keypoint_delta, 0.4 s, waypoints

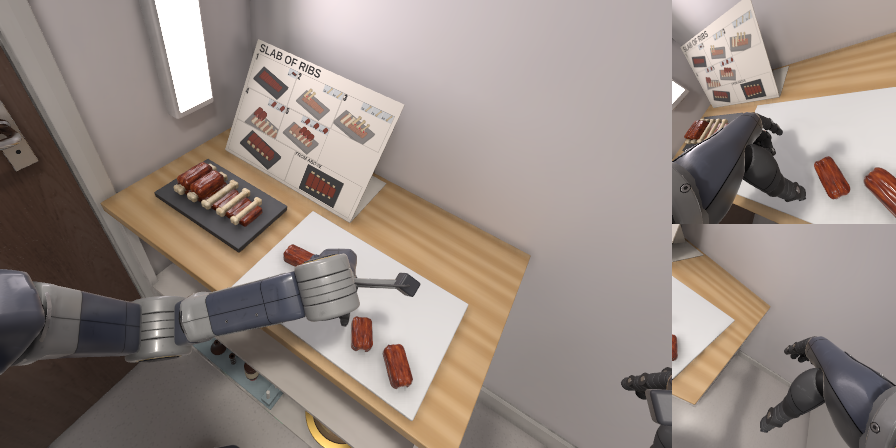R 380 408 91, 0 100 0, 56 0 83, 96, tips 15 -12 123, 21 106 124, 4 106 125, -13 107 122, -28 104 102. L 87 574 339, 16 99 -1, -4 0 -100, 60, tips 15 4 124, 15 -98 125, 6 -44 74, -10 -40 66, -21 -39 59. Base. Camera 669, 9 75 66, 99 -12 0

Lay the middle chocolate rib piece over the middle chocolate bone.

R500500500 L560551390604466520568466527i500500500m500500500l499500499 B500500500
